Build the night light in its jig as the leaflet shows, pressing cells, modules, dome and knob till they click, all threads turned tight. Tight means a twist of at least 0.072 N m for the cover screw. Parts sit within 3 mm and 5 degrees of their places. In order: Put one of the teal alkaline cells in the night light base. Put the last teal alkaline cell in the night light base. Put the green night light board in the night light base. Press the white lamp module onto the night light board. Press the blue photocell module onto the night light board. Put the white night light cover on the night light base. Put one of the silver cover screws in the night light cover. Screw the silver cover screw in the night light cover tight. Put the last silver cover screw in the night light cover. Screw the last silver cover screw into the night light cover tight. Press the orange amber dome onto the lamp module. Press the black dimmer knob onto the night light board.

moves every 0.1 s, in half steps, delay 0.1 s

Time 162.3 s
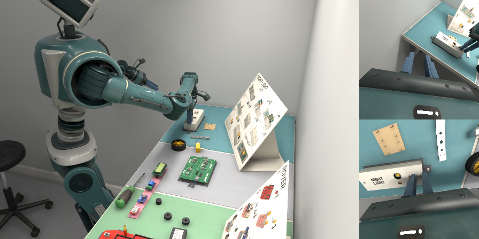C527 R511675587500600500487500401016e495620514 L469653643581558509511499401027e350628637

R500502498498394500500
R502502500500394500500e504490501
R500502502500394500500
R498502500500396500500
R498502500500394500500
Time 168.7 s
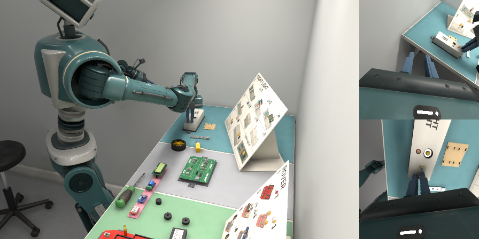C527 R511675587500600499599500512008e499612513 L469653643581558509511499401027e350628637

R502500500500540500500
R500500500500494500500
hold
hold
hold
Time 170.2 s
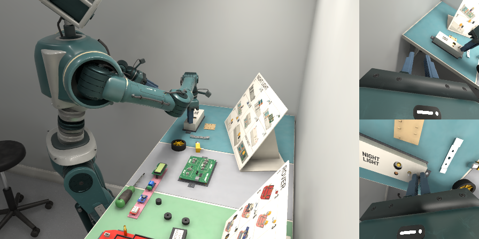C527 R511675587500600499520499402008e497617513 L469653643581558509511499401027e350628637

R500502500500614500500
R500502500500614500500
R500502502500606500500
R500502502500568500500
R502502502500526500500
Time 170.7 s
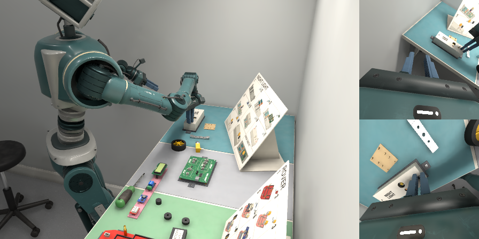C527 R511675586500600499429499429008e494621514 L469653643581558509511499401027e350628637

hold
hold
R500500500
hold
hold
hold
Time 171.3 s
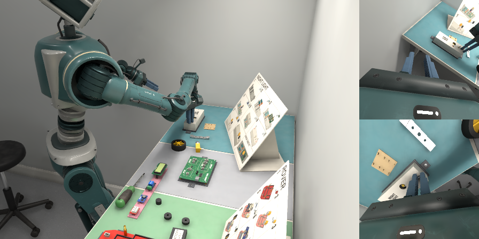C527 R511675586499600499426499433008e494621514 L469653643581558509511499401027e350628637

R500500500500500500512
hold
hold
hold
R500496500 L503500496
R500482500 L506500487
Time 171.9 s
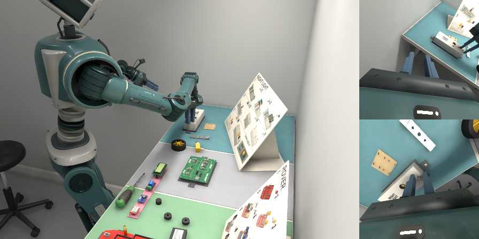C527 R511675586499600499426499433020e494621514 L469653643581558509511499401027e350628637

R501466492500484500500 L512500474
R505454472500444500500 L519500461
R511452447500410500500 L523500449
R515460419500398500500 L528500440
R519472400500396500500 L528500440
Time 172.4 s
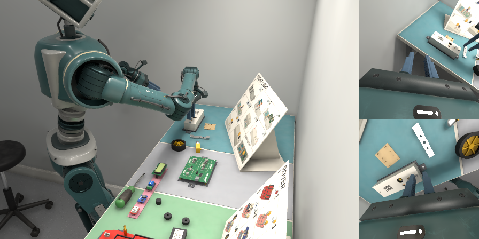C527 R512666581500600499454499411020e499618507 L473653635581558509511499401027e355635633

R520484390500396500500 L522498453502500500500
R521492388500396502500 L515498468
R521498388498394502500 L507500485
R521502388498394500500
R520506390500396500500
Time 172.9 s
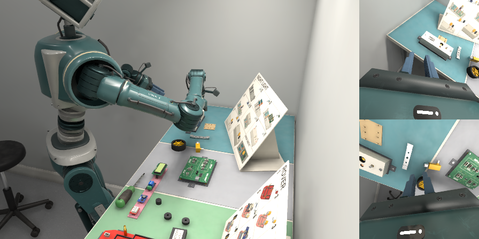C527 R518662552500600500547500412020e507613479 L478653625581558510512500401027e363643628

R521508388500412502500
R521510388500450502500
R520510390
R522510390
R522510390
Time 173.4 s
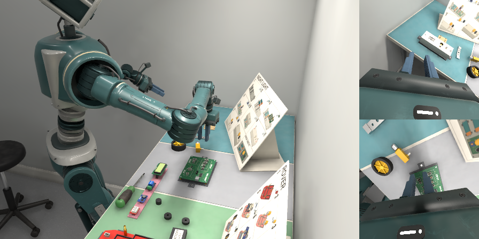C527 R524664523500600500589500454020e503608450 L478653625581558509512500401027e363643628

R522510390
R520512390
R521512388
R523512388500500498500
R522510390
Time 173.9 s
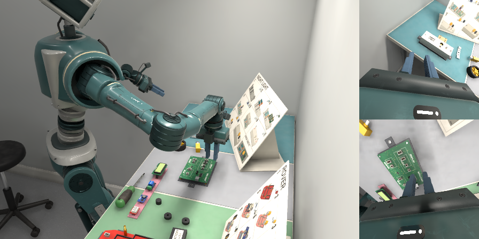C527 R530667493500600500589500454020e491600429 L478653625581558509512500401027e363643628

R522510390
R522508390
R520508392
R519506396
R517504408
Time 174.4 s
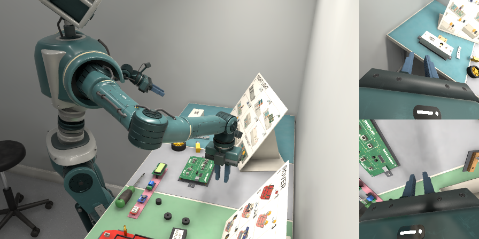C527 R536669463500600500589500454020e480592418 L478653625581558509512500401027e363643628

R513502431
R509500457
R503500480
R501500494500500498500
hold
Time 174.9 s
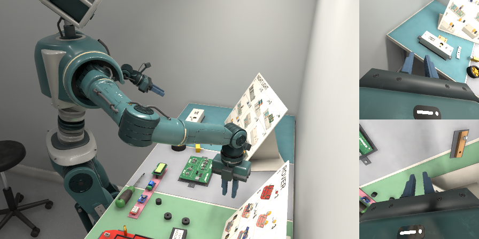C527 R539670447500600500589500454020e476588415 L478653625581558510512500401027e363643628

hold
B502501501
B508507507
B517516517
B525524525
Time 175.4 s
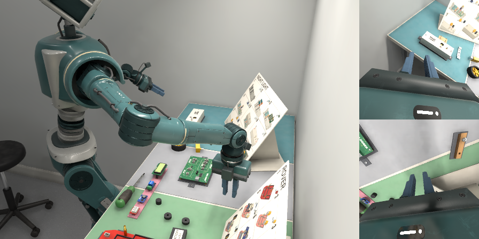C527 R540670449501600501589499455020e478588416 L478652626581558510512500401027e363643629

B530528529
B530529530
B527526527
B520519519
B510509510
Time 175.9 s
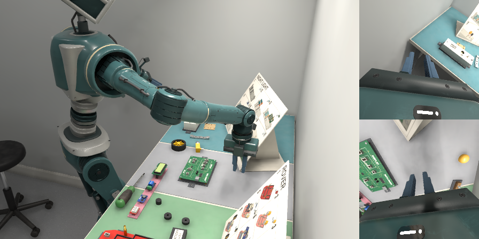C527 R554670483501600500593499464020e495588444 L474653653580558518522500402027e359643644

hold
R499502496502500501500
hold
hold
hold
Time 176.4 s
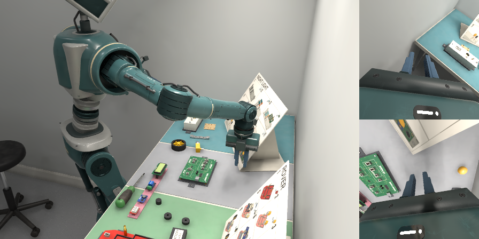C527 R555670489501600501594500465020e497588449 L473653657579558520524500403027e358643647

hold
hold
hold
hold
hold
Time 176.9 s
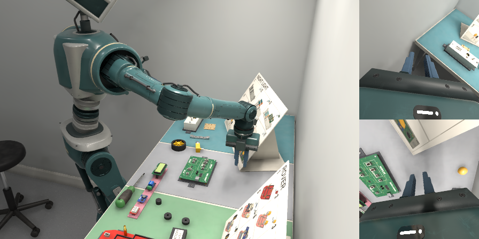C527 R555670489500600501594500466020e497588449 L473653658579558520524500403027e358643647

hold
R506500487
R511500470
R519500449
R526500435
R533502418
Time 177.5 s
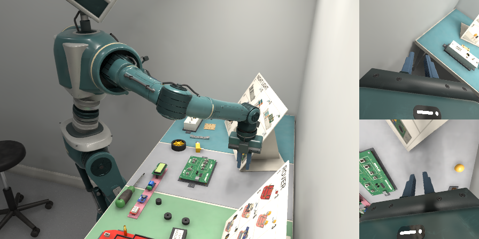C527 R558670483500600501594500465020e497587448 L473653658579558520524500403027e358643647

R538502407
R540502399
R540502401
R535504410498500499500
R531504424
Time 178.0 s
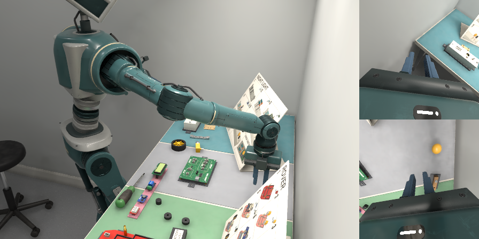C527 R568670459500600501594500465020e498589449 L473653657579558520524500403027e358643647

R523506442
R516510459
R508514479
R504514493
R501510498
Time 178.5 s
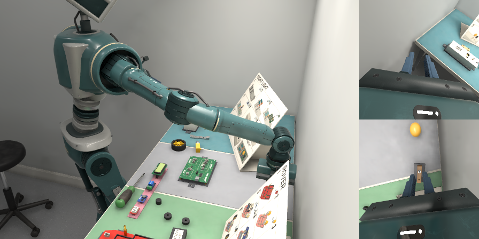C527 R573672445500600500594500466020e502594454 L473653657579558520524500403027e358643647

R500504500
hold
hold
R500500500
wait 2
R500512500
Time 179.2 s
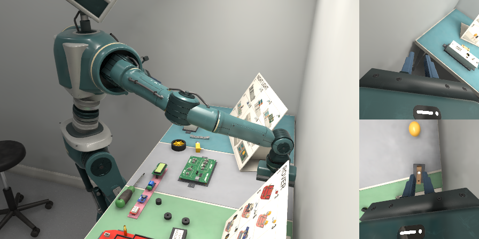C527 R573674445500600500594500465020e502595454 L473653658579558520524500403027e358643647

R498522499
R498526499
R500524500
R500518500
R500512500
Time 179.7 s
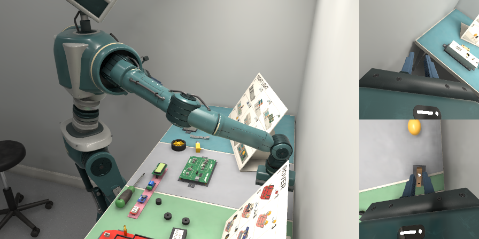C527 R573679445500600500594500465020e503597456 L473653657579558520524500403027e358643647

hold
R500502500
hold
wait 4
R500500500500500500480
hold
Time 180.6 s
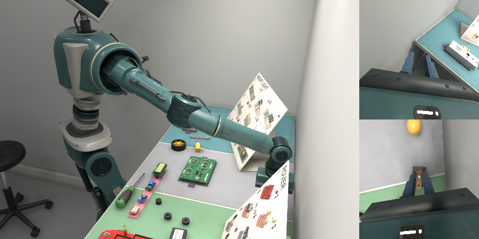C527 R573680445500600500594500465020e503598456 L473653657579558520524500403027e358643647

hold
hold
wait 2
R500494500
R500482500
R500466500
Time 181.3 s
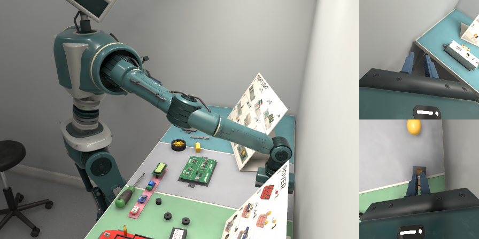C527 R573680445500600500594500466008e503598456 L473653657579558520524500403027e358643647

R500450500
R498436506500494500500
R495426517500486500500
R489420536499476502500
R482422559499466502500
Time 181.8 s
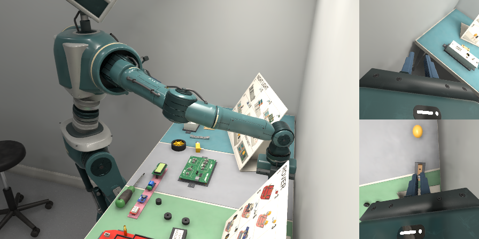C527 R573666447501600500595499470008e500591451 L473653657579558520524500403027e358643647

R479432577500462500500
R476442589500462500500
R473452596502462501500
R473460598501460502500
R472466600501460502500
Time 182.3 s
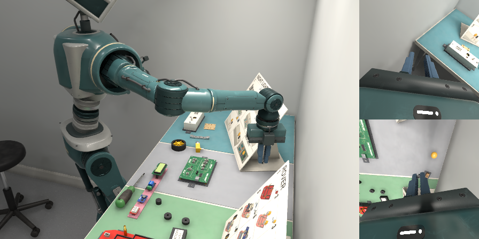C527 R567648467501600499600499503008e495584447 L473653657579558520524500403027e358643647

R472472602500460500500
R471476604500462500500
R471480604500462500500
R472482607502460501500
R472486607501460502500e538518534
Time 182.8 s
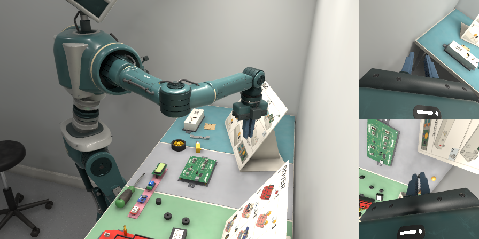C527 R559641494500600499592500539008e499587450 L473653657579558520524500403027e358643647

R472488607499462502500e540520541
R470490606500462500500
R471494604500462500500
R471494604500462500500
R470496608502460501500
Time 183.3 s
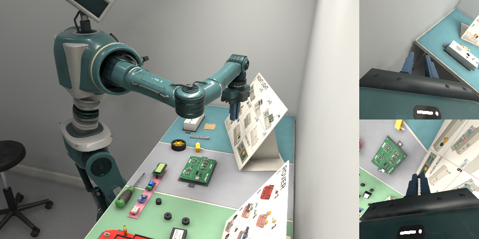C527 R551638523500600499573500569008e509593462 L473653657579558520524500403027e358643647

R472500607502460501500
R472502607500462500500
R472502607500462500500
R470504606500462500500
R470506606500460500500
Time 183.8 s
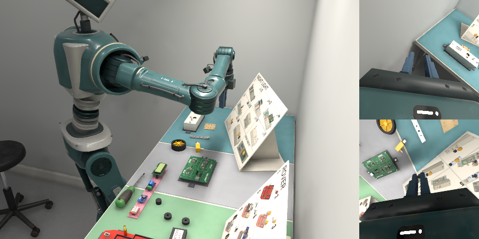C527 R544637551500600500543501590008e520599482 L473653657579558520524500403027e358643647

R473510605502460501500e521494590
R472512607502462501500e516486586
R473514605501462498500
R471518604501462498500
R471522604502462501500
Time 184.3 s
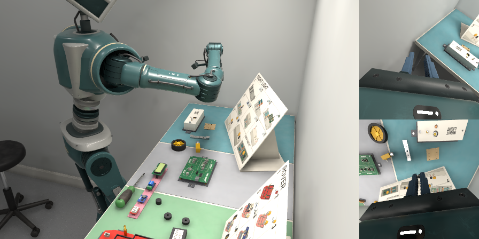C527 R536640580499600499508501600008e524598507 L473653657579558520524500403027e358643647

R473524605502460501500
R474530603500460500500
R474538601501462498500
R474546594502462499500
R476558587502462499500
